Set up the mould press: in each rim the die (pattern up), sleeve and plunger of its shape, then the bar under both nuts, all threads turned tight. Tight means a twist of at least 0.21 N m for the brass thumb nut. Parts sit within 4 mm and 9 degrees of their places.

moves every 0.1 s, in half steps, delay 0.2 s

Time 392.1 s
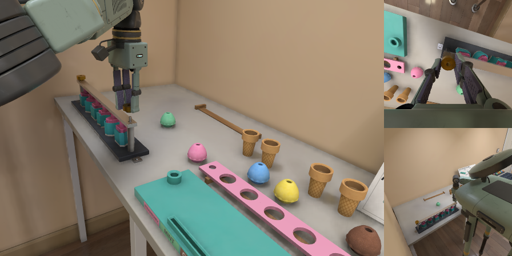C524 R462554410500600500424500564029e447512323

R500520500
R500516500
R500514500
hold
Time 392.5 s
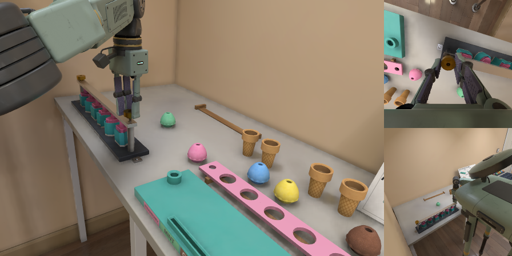C524 R462559409500600500424500564029e448514322

hold
R500502500500516500500
R500502500500534500500
R500502500500558500500e485468495
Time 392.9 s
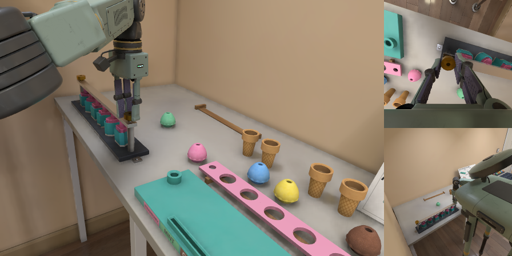C524 R462560410500600500424500565029e448515322

R502502499500576500500
R502502499500596500500
R500502500500608500500
R500502500500612500500
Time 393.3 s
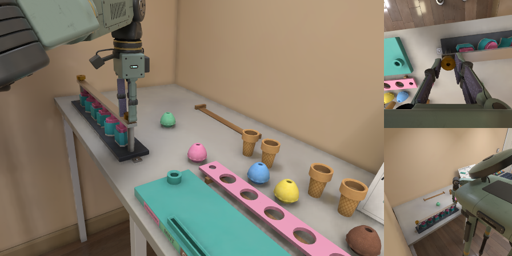C524 R462560410500600500461500592029e445510322

R502502499500614500500e486472504
R502502499499610498500e497496499
R502502499499612498500e499500498
R502502499500612500500e502504499
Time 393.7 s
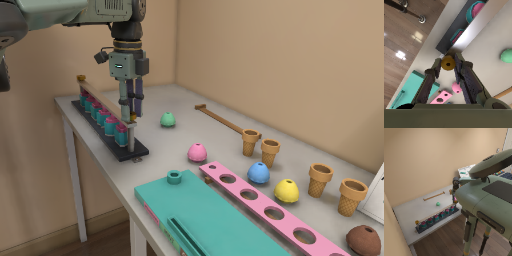C524 R462560410499600500540500592029e441501322

R502502499500612500500e500500500
R502502499499612498500e501500502
R502502499499614498500e502506499
R503500498500614500500e498498501
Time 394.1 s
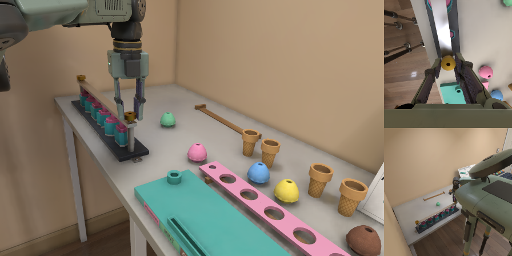C524 R462560410499600500594500534029e441501322

R503500498500612500500e496496498
R503500498500610500500e495490503
R503500498500614500500e500502500
R503500498500612500500e500500500
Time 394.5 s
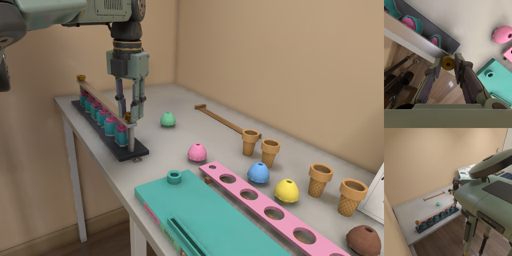C524 R462560410500600501589501455029e441501322

R503500498500614500500e500502500
R502500496500614500500e499504498
R502500496500614500500e498500501
R502500496500612500500e501506497
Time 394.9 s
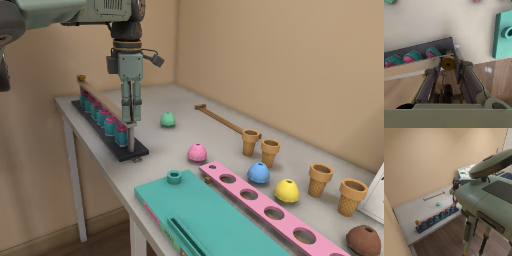C524 R462560410500600501528501404029e441500322

R502500496500614500500e499502498
R501500497500614500500e500502500
R501500497500612500500e500502500
R501500497500600500500e500502500
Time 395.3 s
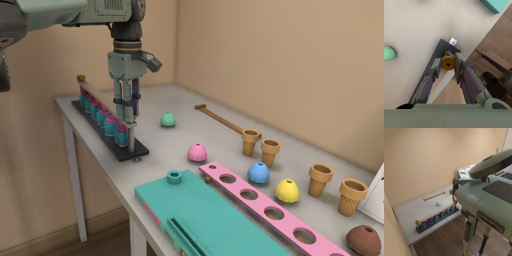C524 R462560410500600501449500414029e441501322

R501500497500590500500
R501500497500568500500
R501500497500546500500
R501500497500528500500
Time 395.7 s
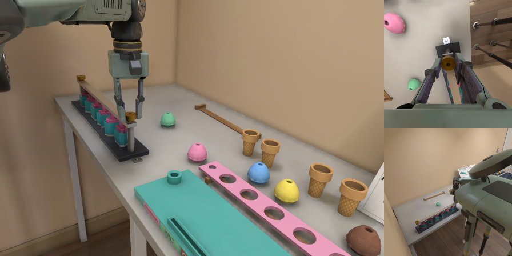C524 R462560410500600501406500466029e440500322

R501500497498516501512e498496501
hold
hold
hold
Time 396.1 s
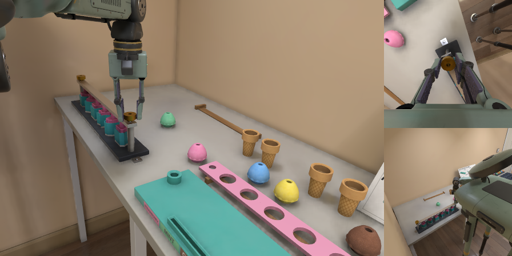C524 R463560409500600500401500484033e438496322

hold
R498500501499486498500
R498500501500468500500
R498500501500444500500
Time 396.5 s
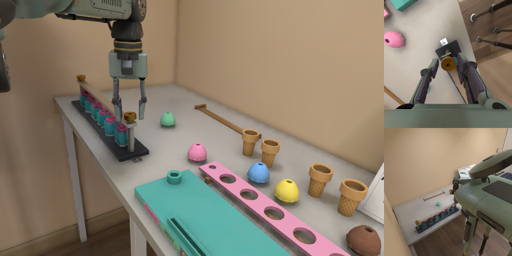C524 R463560409500600500401500483041e439496322

R500500500500424500500
R500500500500408500500
R500500500500398500500e527558497
R500500500500394500500
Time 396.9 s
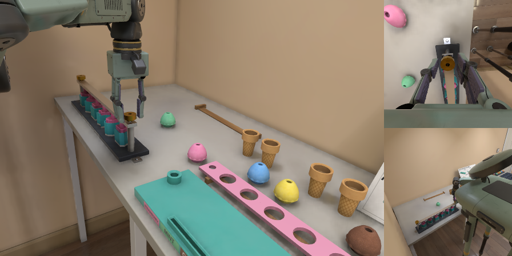C524 R462560409500600500418500442041e441501322

R501500502500392500500
R500500500500390500500e509518504
R500500500500390500500
R499500498500394500500e499498503
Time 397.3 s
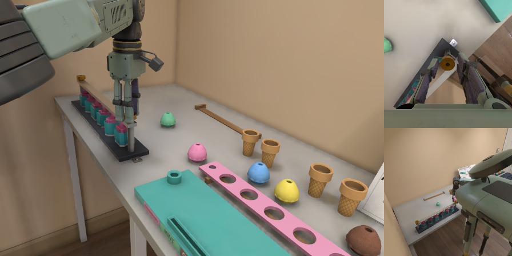C524 R462560410500600500482500402041e446513322

R500500500500392500500e501502502
R500500500500392500500e497488502
R500500500500390500500
R500500500500390500500e498494501
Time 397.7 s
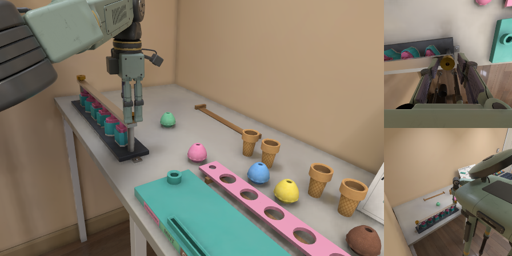C524 R462560409500600500556500417041e447514322

R500500500500392500500e498494501
R500500500500394500500e496488500
R500500500500394500500e502506499
R500500500500392500500e500500500
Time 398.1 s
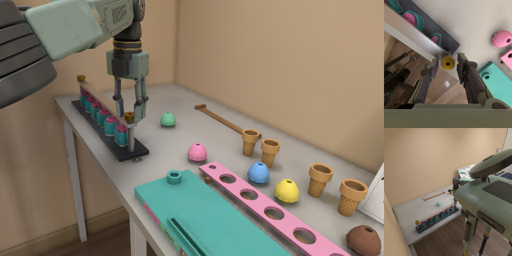C524 R462560409500600500598500482041e447513322

R500500500500390500500e503506501
R500500500500392500500e498494501
R500500500500392500500e502502503
R500500500500392500500e500500500
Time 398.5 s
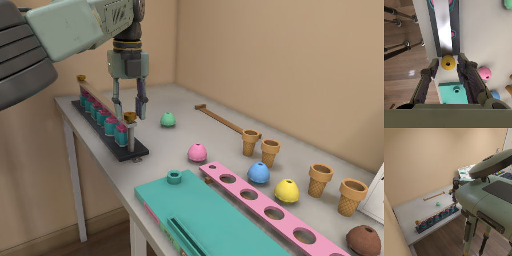C524 R462560410500600500583500556041e447514322

R500500500500390500500e503506501
R500500500500390500500e498494501
R500500500500392500500e502502503
R500500500500404500500e498494501
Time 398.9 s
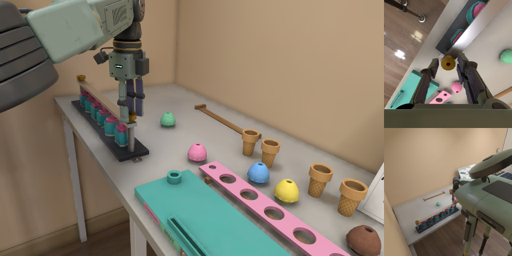C524 R462560410500600500519500598041e447514322

R500500500500416500500
R500500500500436500500e504508502
R500500500500456500500e498496501
R500500500500474500500e492482498
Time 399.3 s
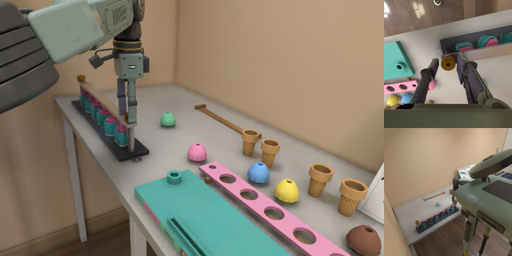C524 R462560410500600500454500589041e447514322

R500500500500486500460e491480496
hold
hold
hold
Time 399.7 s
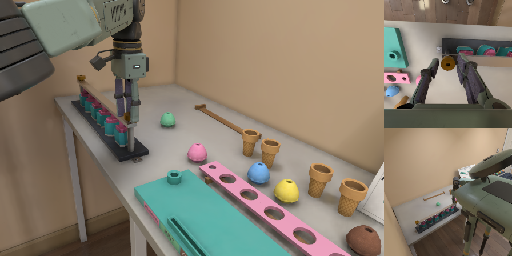C524 R462560410500600500439500579040e446512322

hold
hold
hold
R500500500500516500500
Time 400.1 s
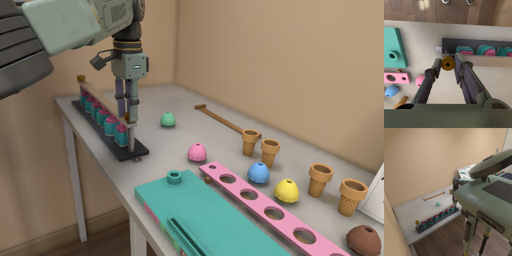C524 R462560410500600500439500579029e446512322

R500500500500534500500
R502500499500554500500
R502500499500574500500
R502500499500590500500e476448503
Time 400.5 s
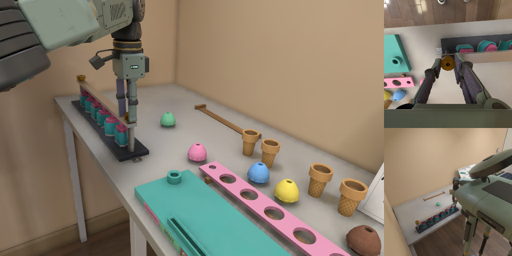C524 R462560410500600500453500588029e445510322

R502500499500604500500e476448503
R502500499500610500500e488478500
R502500499500608500500e500502500
R502500499500610500500e500502500
